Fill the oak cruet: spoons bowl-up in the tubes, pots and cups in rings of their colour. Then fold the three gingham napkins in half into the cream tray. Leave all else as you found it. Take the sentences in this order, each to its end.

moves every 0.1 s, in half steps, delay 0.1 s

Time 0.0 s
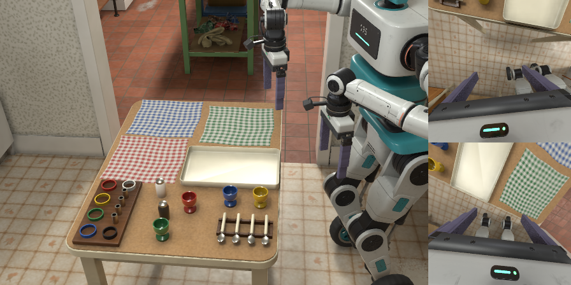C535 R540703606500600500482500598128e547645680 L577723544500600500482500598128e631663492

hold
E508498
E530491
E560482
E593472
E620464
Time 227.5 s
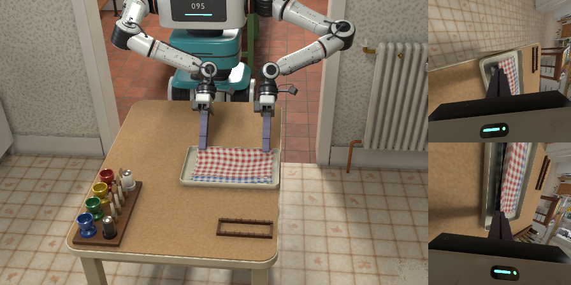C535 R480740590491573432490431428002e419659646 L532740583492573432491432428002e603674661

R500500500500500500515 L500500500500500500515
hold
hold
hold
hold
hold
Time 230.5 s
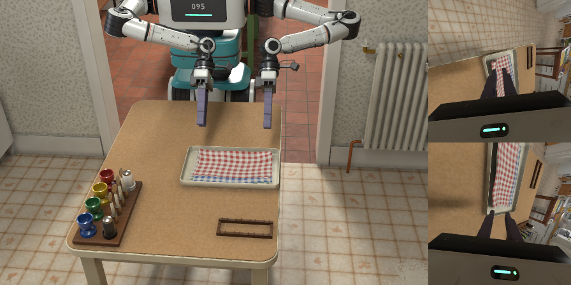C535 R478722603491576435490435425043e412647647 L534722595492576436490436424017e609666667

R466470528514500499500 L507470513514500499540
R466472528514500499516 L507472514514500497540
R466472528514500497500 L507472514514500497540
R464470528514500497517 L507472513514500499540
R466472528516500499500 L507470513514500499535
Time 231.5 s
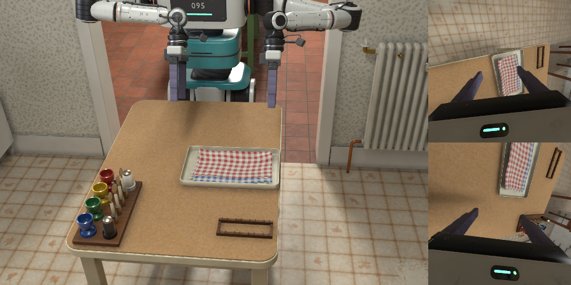C535 R459706619495591458489458410122e388638657 L539706602495591459488458410121e608659664

R481482517510500501500e481486515 L505482508508500501500
R487488511506500500500e495490508 L504488506506500498500e498488496
R494494506e494496506 L502494502
R496500502
hold
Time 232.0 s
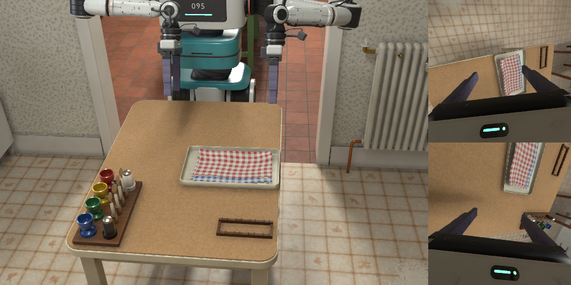C535 R456703622496593463489462408128e385636660 L539703603495593463488463408128e607657663

L500500500
hold
hold
hold
hold
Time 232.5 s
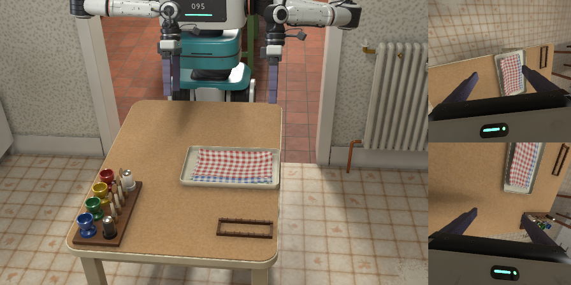C535 R456703622496593463489462408128e385636660 L539703603495593463488463408128e607657663

hold
hold
hold
hold
hold
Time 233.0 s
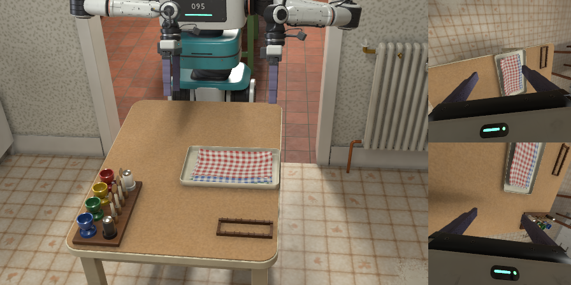C535 R456703622496593463489462408128e385636660 L539703603495593463488463408128e607657663

done
